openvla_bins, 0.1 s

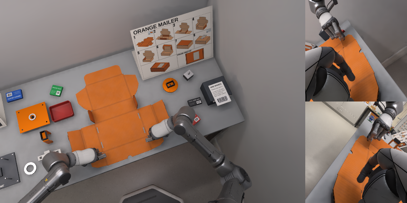R 18 183 1301, -16 36 92, -93 26 -26, 33, tips 14 15 124, 17 81 124, 7 47 80, -11 44 71. L -271 283 1268, 16 26 95, -93 37 5, 33, tips 14 -15 123, 17 -81 123, 7 -47 80, -11 -44 71. Base. Camera 2099, 0 -32 -95

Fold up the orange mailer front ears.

124 127 121 128 128 128 44 128 129 127 128 128 128 128 128 128 128 128 128 133 125 122 128 128 128 46 128 127 127 128 128 128 128 128 128 128 128 128 128 128 128
